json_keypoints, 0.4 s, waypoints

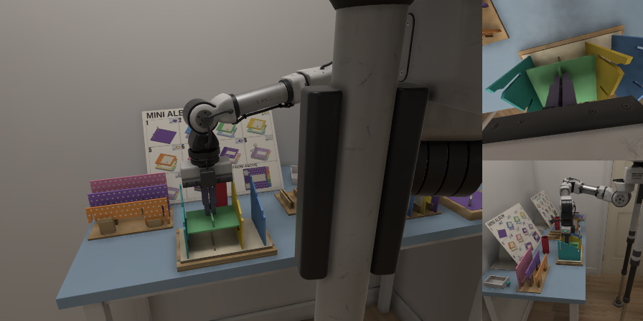R 522 310 87, 1 -1 -100, 15 -99 1, 3. Base. Camera -127 257 443, 94 -4 -34, -6 -100 -5
{"arm": {"points": [521.1, 310.8, 207.3, 520.4, 320.9, 87.2, 523.8, 298.4, 87.4]}, "base": [0.0, 0.0, 0.000]}

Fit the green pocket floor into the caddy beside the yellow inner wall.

{"arm": {"points": [521.4, 309.8, 205.0, 520.4, 320.0, 85.1, 523.4, 300.3, 85.0]}}
